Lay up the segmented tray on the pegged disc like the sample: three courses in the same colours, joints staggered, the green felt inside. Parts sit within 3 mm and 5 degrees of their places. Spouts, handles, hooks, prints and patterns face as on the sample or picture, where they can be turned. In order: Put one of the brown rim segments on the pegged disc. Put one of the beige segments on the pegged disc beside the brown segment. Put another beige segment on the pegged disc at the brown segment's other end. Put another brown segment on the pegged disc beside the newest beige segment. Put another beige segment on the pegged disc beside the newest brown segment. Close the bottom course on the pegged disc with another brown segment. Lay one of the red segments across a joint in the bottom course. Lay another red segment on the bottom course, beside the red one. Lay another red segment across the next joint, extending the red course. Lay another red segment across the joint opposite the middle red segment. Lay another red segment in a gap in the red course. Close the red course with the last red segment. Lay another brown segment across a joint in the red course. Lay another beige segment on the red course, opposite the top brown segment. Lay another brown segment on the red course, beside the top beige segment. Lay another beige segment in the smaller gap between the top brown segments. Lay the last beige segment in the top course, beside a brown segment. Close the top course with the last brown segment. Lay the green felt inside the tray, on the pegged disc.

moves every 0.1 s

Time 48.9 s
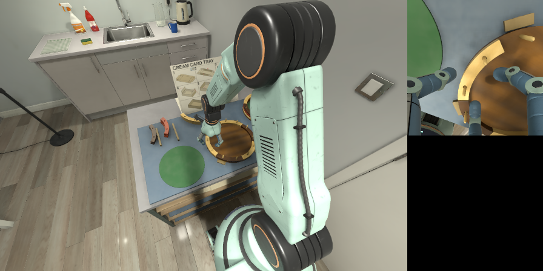C553 R509656359500600500592500538059t500463647i532518647m468519647e528527309 E478553

R500483500
R500491501
hold
hold
B500501500
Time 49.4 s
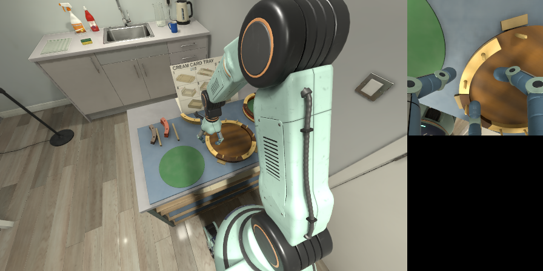C553 R510652359500600500592500538059t500462647i532519647m467518647e529525306 E478553

B500504500
B500509500
B500516499
R498500499 B500522499
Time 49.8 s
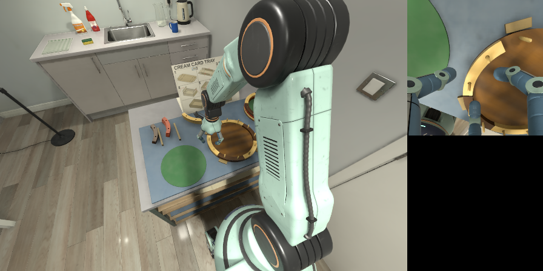C553 R509653359500600500592500538059t500462647i532519647m467518647e527525306 E478553

B501527499
B501531499
B500533498
B500534498
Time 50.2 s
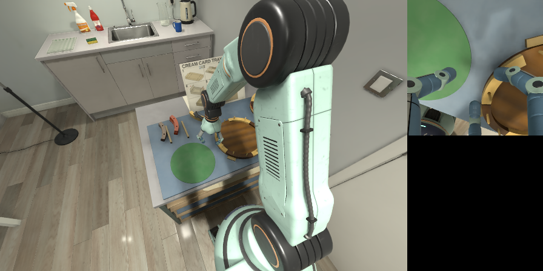C553 R509652359500600500592500538059t500462647i532519647m467518647e528525306 E478553

B500533499
B501531499
B501528499
B500523499
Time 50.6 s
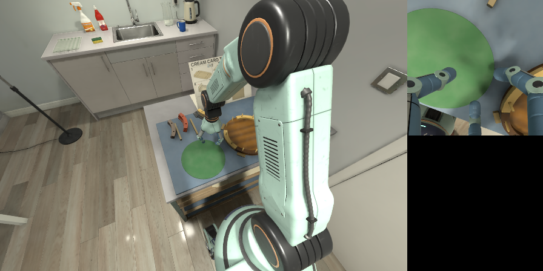C553 R510652359500600500592500538059t500462647i532519647m467518647e529525306 E478553

B500518499
B500512499
B500505500
hold
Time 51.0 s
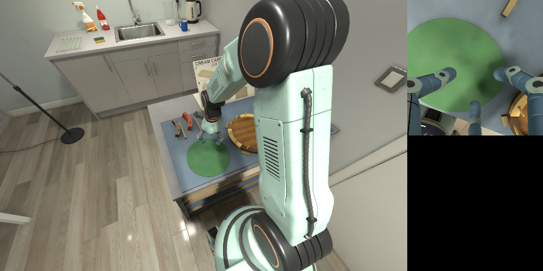C553 R510652359501600500592499538059t500462647i532519647m467518647e529525306 E478553

hold
hold
hold
R500506500
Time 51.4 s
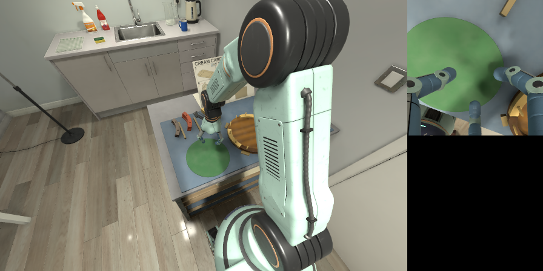C553 R509652359500600500592500538059t500462647i532519647m467518647e529525306 E478553

R499511501500498500500
R493505506500487500500
R485496511500475500500
R479494515500464500500
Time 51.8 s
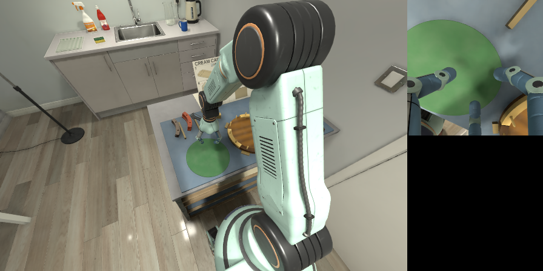C553 R506654362501600500584500555059t500462647i532519647m467518647e527527308 E478553

R476496519500456501500
R475497520500454501500
R474499520500454501500
R473499520500453501500
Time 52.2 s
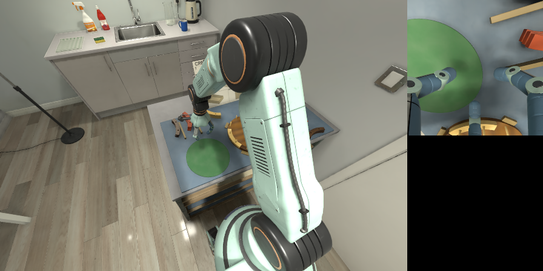C553 R495653370500600500531500595059t500462647i532519647m467518647e522531313 E478553

R474500520500453500500
R475500520500453500500
R475500520500453501500
R474500520500453501500
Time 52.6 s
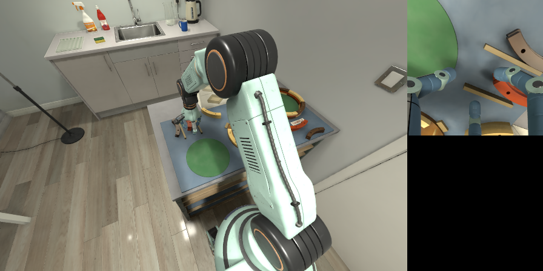C553 R484652379501600500460501592059t500462647i532519647m467518647e516538318 E478553

R474501520500454501500
R474501521500453501500
R474501520501453501500
R474502520501453501500
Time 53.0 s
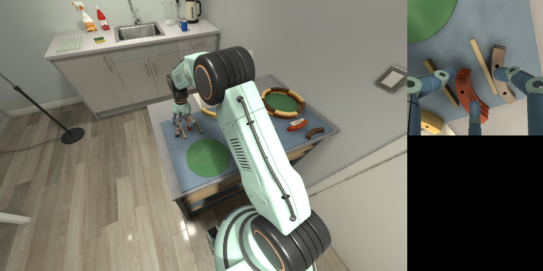C553 R473653388501600500410501544059t500462647i532519647m467518647e510547323 E478553

R474503520500453501500
R474504520500454501500
R475506519501455501500
R478509517501459501500
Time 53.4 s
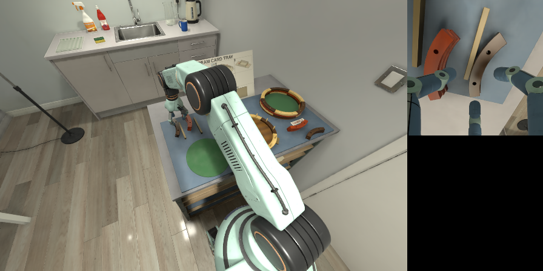C553 R462654395500600500401500484059t500462647i532519647m467518647e503561328 E478553

R482511514500467501500
R488511509500478500500
R494511505501488500500
R497507502501495501500
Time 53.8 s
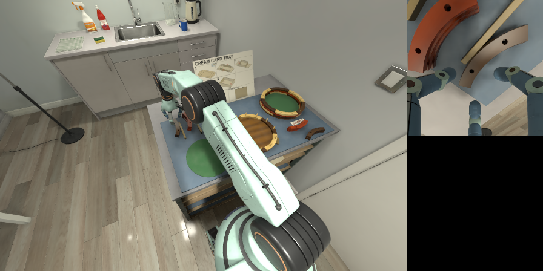C553 R456659401501600500418500443059t500462647i532519647m467518647e500571331 E478553

hold
hold
hold
hold
R501500500
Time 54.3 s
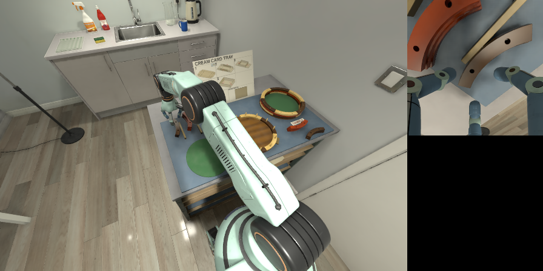C553 R455659401500600500419500442059t500462647i532519647m467518647e500571331 E478553

hold
R501500500
hold
hold
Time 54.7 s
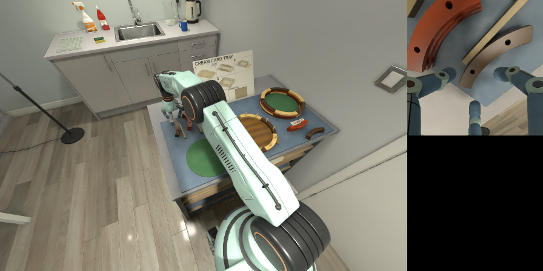C553 R456659401500600500419500442059t500462647i532519647m467518647e500571331 E478553

R501507500t500505500i495497500m505498500
R501515499500499499500
R501516499t500502499i497499499m503499499
R500510500500499500500t500503499i497498499m504498499
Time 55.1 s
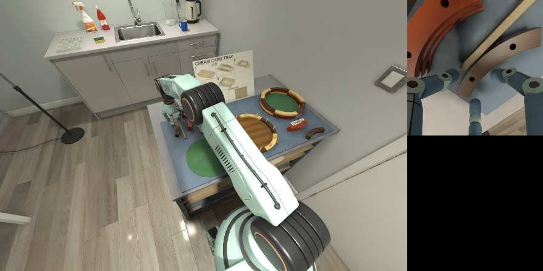C553 R456665401501600500419501441050t500466646i528516646m472517646e500573332 E478553

R501506500t500501500i499500500m501499500
R502503501
hold
Ri501500500
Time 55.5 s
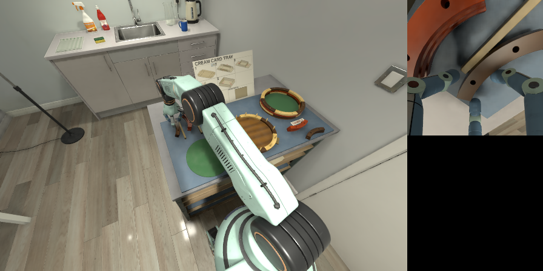C553 R456666401500600500419500441048t500468646i527516646m472516647e500574332 E478553

hold
hold
hold
Rt500510500i492495500m505497500
hold
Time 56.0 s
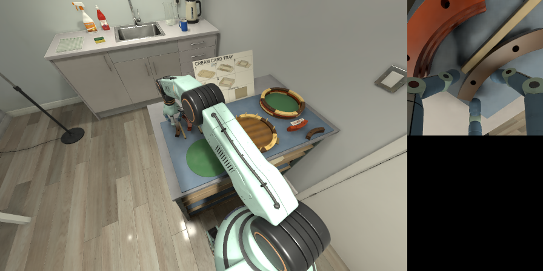C553 R456666401500600500419500441046t500470647i527516646m473515647e500574332 E478553

Rt500505500i496498500
Ri496497500m505497500
Rt500502499i498498499m503498499
Rt500505498i495496498m505497498
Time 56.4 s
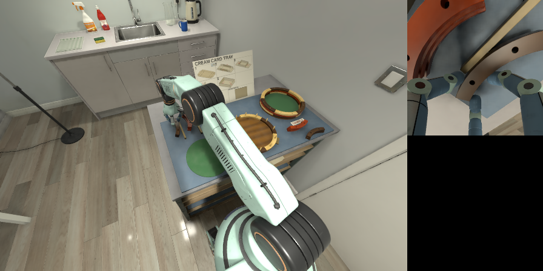C553 R456666401500600500419500441035t500475647i522514647m478513647e500574332 E478553

R500498501
R500492500t500505499
R504484500500505500500
R511477499500514500500
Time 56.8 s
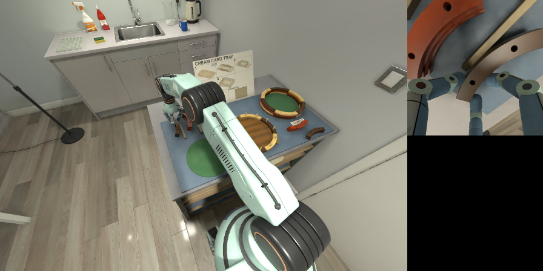C553 R457662401500600500418500443031t500476647i519513645m481513646e501572332 E478553

R519475498500525500500
R526480497500535500500
R530487497500541499500
R532491497500544499500
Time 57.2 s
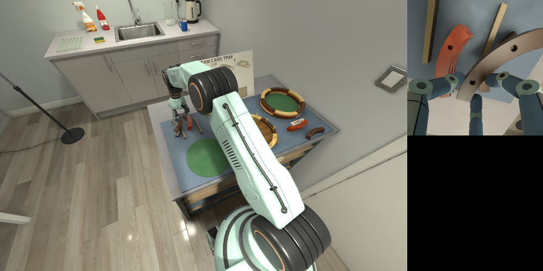C553 R468654400500600500401500489031t500476647i519513645m481513646e507560329 E478553

R532494497500543500500
R533496497499544500500
R533498497499544499500
R533499497500544499500
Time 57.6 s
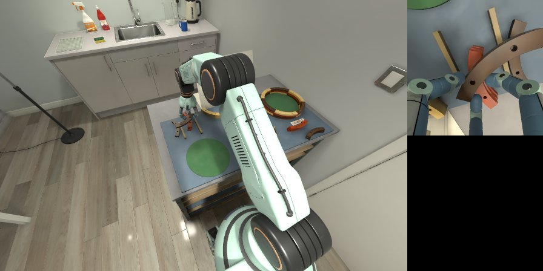C553 R482652398500600500415500553031t500476647i519513645m481513646e514551328 E478553

R532500497500544499500
R532500497500543500500
R532499497500543500500
R533499497500544499500
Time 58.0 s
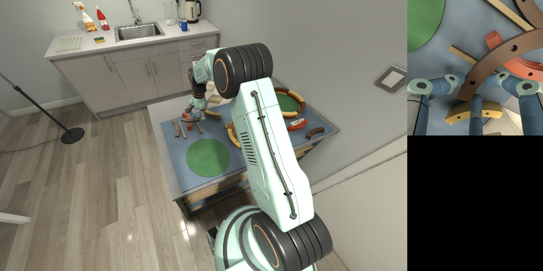C553 R497652397500600500467500594031t500476647i519513645m481513646e522546327 E478553

R532500497500543499500
R532500497500543500500
R532499497500543500500
R532500497499544499500
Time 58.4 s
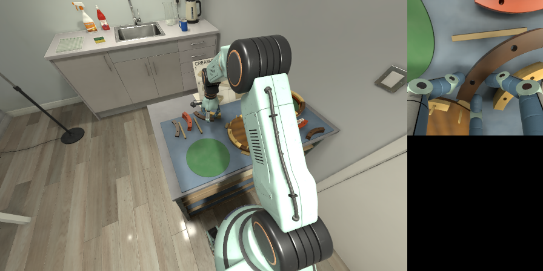C553 R511652396500600500531500595031t500476647i519513645m481513646e528542326 E478553

R532500497499544499500
R533500497500544499500
R532500497500543499500
R532500496500544500500
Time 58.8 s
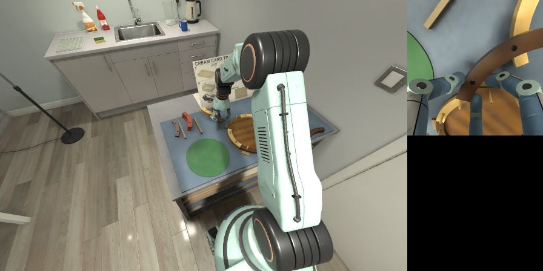C553 R525652394501600500583500555031t500476647i519513645m481513646e535539325 E478553

R532500497501543500500
R532501497500542499500
R530502497500540499500
R525503497500534499500
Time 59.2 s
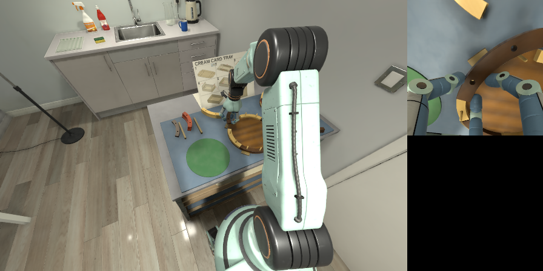C553 R539652393500600500600500495031t500476647i519513645m481513646e541538324 E478553

R518503498500525499500
R512503499500516500500
R506502500500508500500
hold
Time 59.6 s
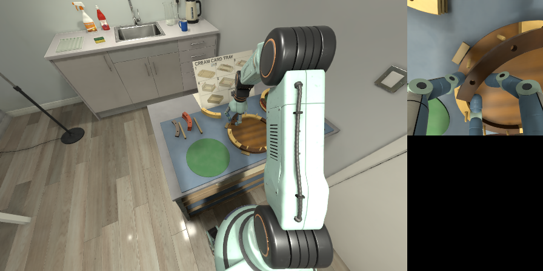C553 R545654392500600500595500468031t500476647i519513645m481513646e544538325 E478553

R500500500500501500500
hold
hold
R497503502503500500500
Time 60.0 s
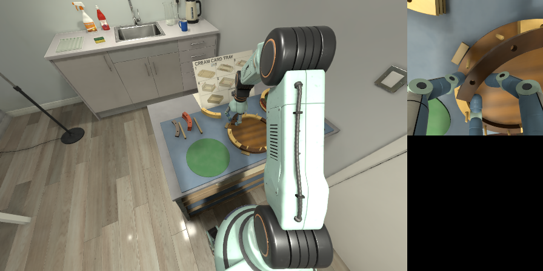C553 R545654392500600500594500467031t500476647i519513645m481513646e544538325 E478553

R494505503505501501500
R494506503505501501500
R496505503504501500500
R497505501
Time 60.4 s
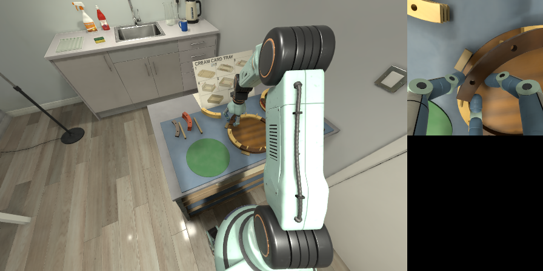C553 R543656394499600507594503466031t500476647i519513645m481513646e543537324 E478553

R499504500
R500505500
R500506500
R499510500
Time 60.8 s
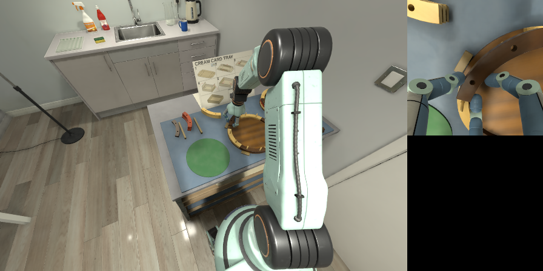C553 R542658394500600507594503466031t500476647i519513645m481513646e543538325 E478553

R499513500
R500515501
R500514501
R500511500498500500500
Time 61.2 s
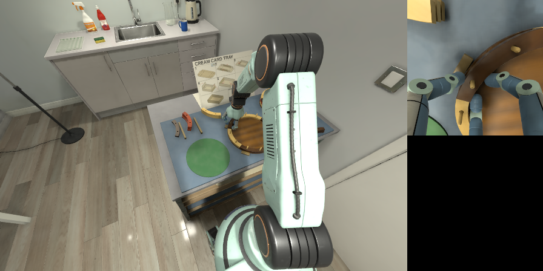C553 R542664394500600507594503466031t500476647i519513645m481513646e543542328 E478553

R500507500496500500500
R500504500496500500500
hold
hold
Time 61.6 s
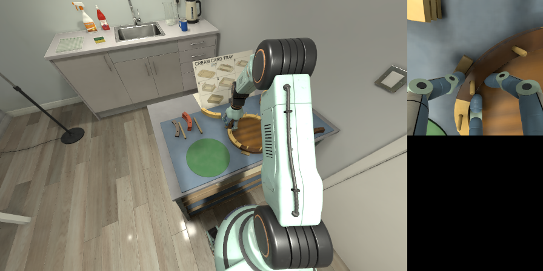C553 R542666394500600502594501466030t500476647i519513645m481513646e543544330 E478553

R500500500
hold
Rt500500499i502499500m498499500
R500499500t500494500i508503501m492503501
R500494500t500489500i512505501m489505501
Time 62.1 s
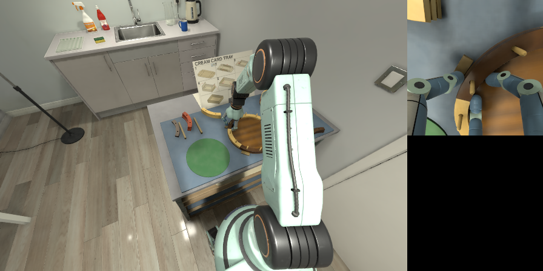C553 R542666394500600502594501466038t500472647i522514646m477514646e543544330 E478553

R500487500t500490500i512505501m489505501
R499476500i507503501m494503500
R496467501500499500500
R476471505500492500500
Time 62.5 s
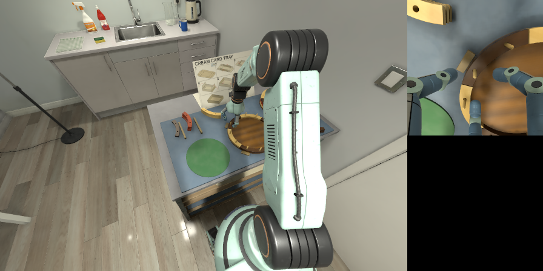C553 R540655395499600503595501467056t500464646i531518647m469518646e542539326 E478553

R455481509499484499500
R443491512499481499500
R440497512499480500500
R439499512499480500500
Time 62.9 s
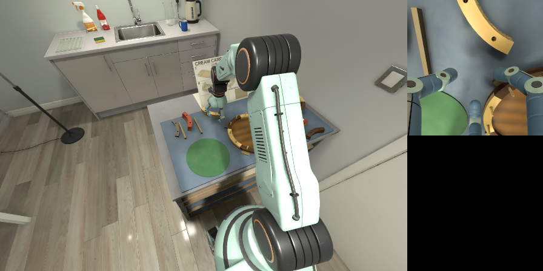C553 R516651399500600501600500496056t500464646i531518647m469518646e532542327 E478553

R440500511500480500500
R441502511500480500500
R442504511499480501500
R449506510499483501500
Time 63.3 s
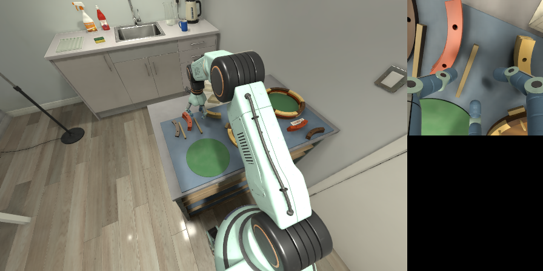C553 R490652404501600500597499526056t500464646i531518647m469518646e519552331 E478553

R459508508500486501500
R474509505500491501500
R487509502500495500500
R495505501
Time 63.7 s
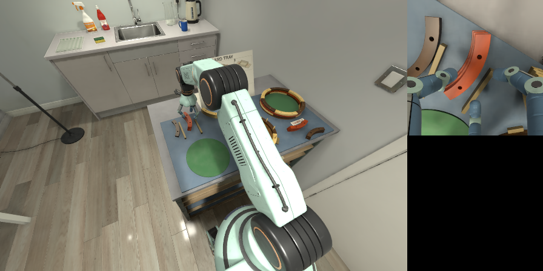C553 R480655406501600500593499537056t500464646i531518647m469518646e513561333 E478553

hold
hold
hold
R501509500500500501500t500505500i495497500m504497500
R501517499
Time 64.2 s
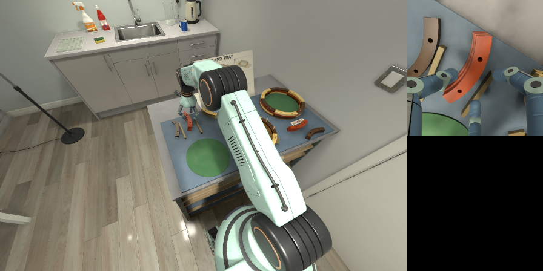C553 R480658406500600500593500537051t500467646i529517647m471517646e513562334 E478553

R501517499t500505500i495497500
R500512499501500501500t500504500i496498500m504498500
R500508499t500503499i495497498m504498499
Rt500502500i498499500m502499500
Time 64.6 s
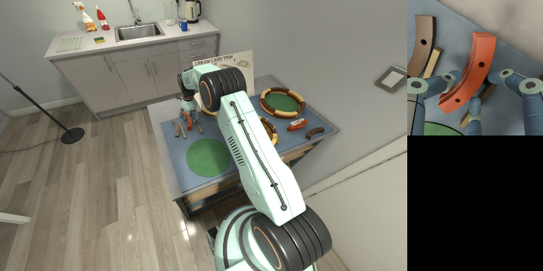C553 R480663406499600500593501537040t500472646i524514646m475514646e512563334 E478553

Rt500503499i496498498m503498499
Rt500499501i501501501m499501501
Rt500500501m500500501
Rt500499501i502501501
Rt500505500i496498500m504498500
Rt500506500m505497500
Rt500506500i496497500m505497500
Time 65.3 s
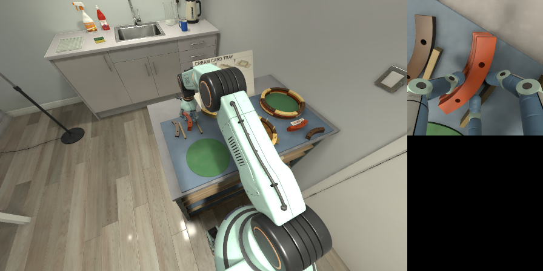C553 R480663406499600500593501537034t500476647i521513647m478513647e512563334 E478553

Rt500505500i496497500m505497500
Rt500502499i497498499m503498499
hold
R500499500
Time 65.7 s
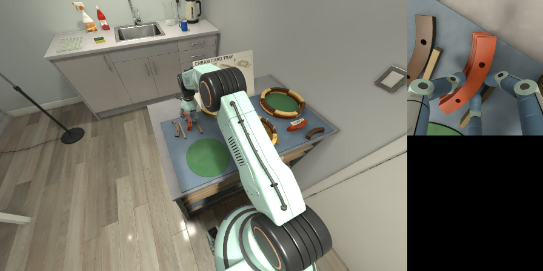C553 R480663406499600500593501537029t500477647i519511646m481511647e512563334 E478553

R500494500t500503499i500499499m500499499
R503488500
R514482501500498500500
R527477502500496500500
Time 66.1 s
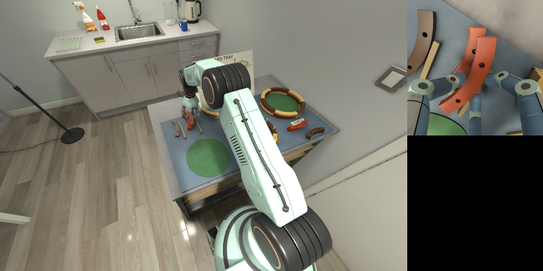C553 R483658406499600501592501538029t500477647i519512646m481511646e514560333 E478553

R544481503500494500500
R556488505500493500500
R560495505500492500500
R563498504500491500500
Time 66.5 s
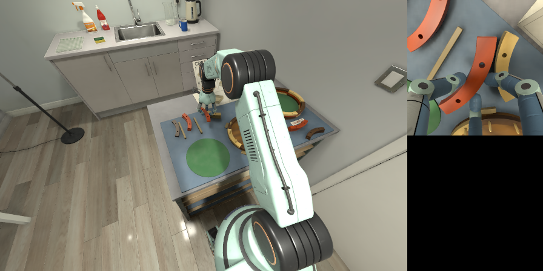C553 R505652408499600501588501548029t500477647i519512646m481512646e526552332 E478553

R562500504500492499500
R561500505500492499500
R562501505499492500500
R562500504500492500500
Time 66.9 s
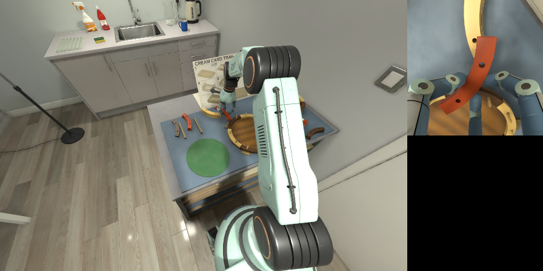C553 R536652410499600500580501560029t500477647i519512646m481512646e539549334 E478553

R562500504500492499500
R560500504500492499500
R562501505500491500500
R562501505500491500500
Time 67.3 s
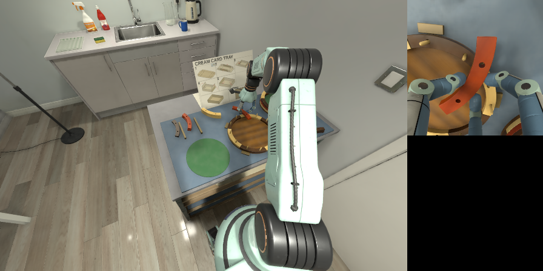C553 R563653412499600500571501570029t500477647i519512646m481512646e552551335 E478553

R562501505501492499500
R559502504501492499500
R553502504500493500500
R544503503500494500500
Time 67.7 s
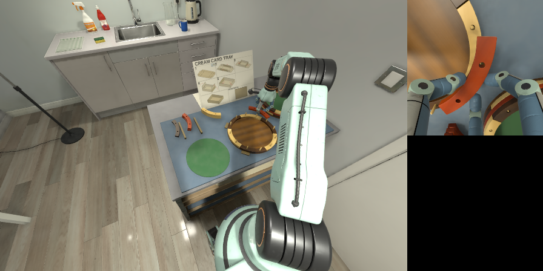C553 R588653413499600500563501578029t500477647i519512646m481512646e565557337 E478553

R529504502500496499500
R517504501500498499500
R507503501
hold
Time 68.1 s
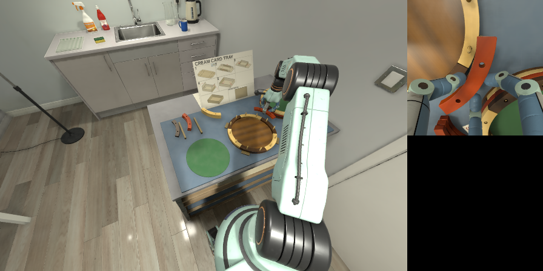C553 R595655414499600500561500579029t500477647i519512646m481512646e570561338 E478553

hold
hold
R494501494
R490503489500499499500
R491502490
